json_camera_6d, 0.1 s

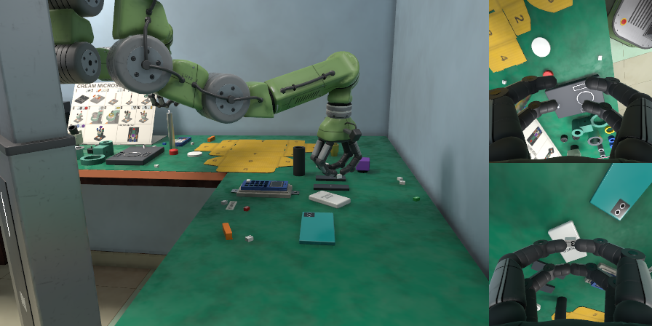R 227 27 1028, 1 94 34, -94 12 -31, 9, tips 18 -12 131, 18 13 131, -18 6 130, -18 -7 130. L -279 -202 1489, 4 96 27, -50 25 -83, 34, tips 18 25 130, 18 -25 131, -18 -25 130, -18 25 131. Base. Camera 398, -3 -96 -27
{"right": {"position": [0.227, 0.027, 1.028], "rotation": [0.331, 0.320, -0.888, -0.944, 0.125, -0.307], "gripper": 0.009, "thumb": [0.018, -0.012, 0.131], "index": [0.018, 0.013, 0.131], "middle": [-0.018, 0.006, 0.130], "ring": [-0.018, -0.007, 0.130]}, "left": {"position": [-0.279, -0.202, 1.489], "rotation": [0.868, 0.104, -0.486, -0.496, 0.253, -0.831], "gripper": 0.034, "thumb": [0.018, 0.025, 0.130], "index": [0.018, -0.025, 0.131], "middle": [-0.018, -0.025, 0.130], "ring": [-0.018, 0.025, 0.131]}, "base": [0.000, 0.000, 0.000]}

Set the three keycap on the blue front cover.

{"right": {"position": [0.206, 0.023, 1.056], "rotation": [-0.058, 0.354, -0.933, -0.998, 0.016, 0.068], "gripper": 0.000, "thumb": [0.018, -0.008, 0.129], "index": [0.018, 0.007, 0.128], "middle": [-0.018, 0.002, 0.128], "ring": [-0.018, -0.003, 0.128]}, "left": {"position": [-0.279, -0.202, 1.489], "rotation": [0.868, 0.103, -0.487, -0.496, 0.253, -0.831], "gripper": 0.034, "thumb": [0.018, 0.025, 0.130], "index": [0.018, -0.025, 0.131], "middle": [-0.018, -0.025, 0.130], "ring": [-0.018, 0.025, 0.131]}, "base": [0.000, 0.000, 0.000]}
